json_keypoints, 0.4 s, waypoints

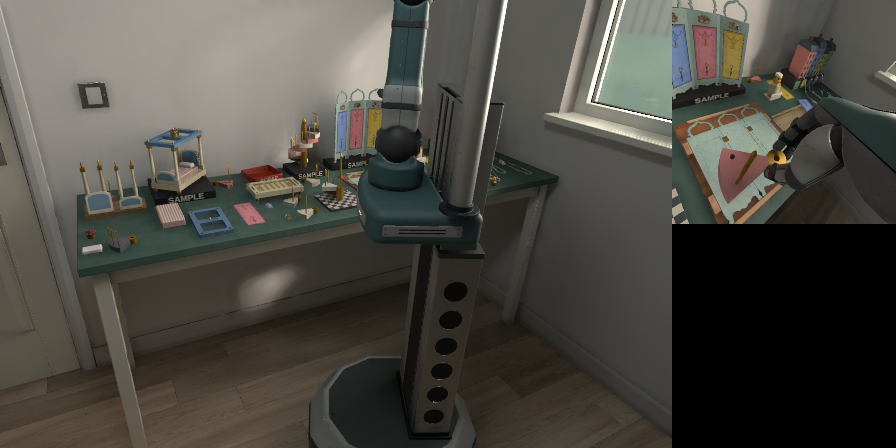R -12 -434 1046, 27 -23 -94, -62 -79 1, 17, tips 15 28 125, 20 61 126, 4 59 126. Base. Camera 259 1112 1479, -4 -89 -45, -100 3 3
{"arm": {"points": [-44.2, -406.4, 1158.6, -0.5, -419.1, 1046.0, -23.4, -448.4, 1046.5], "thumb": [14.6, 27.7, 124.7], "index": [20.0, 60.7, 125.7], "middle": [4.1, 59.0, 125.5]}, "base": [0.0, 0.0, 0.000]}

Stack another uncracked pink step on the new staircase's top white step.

{"arm": {"points": [-44.9, -407.0, 1159.0, -5.1, -424.6, 1046.6, -19.3, -442.8, 1046.8], "thumb": [18.8, 51.8, 116.6], "index": [19.7, 39.9, 116.9], "middle": [4.4, 55.6, 124.2]}, "base": [89.3, -0.1, 0.000]}
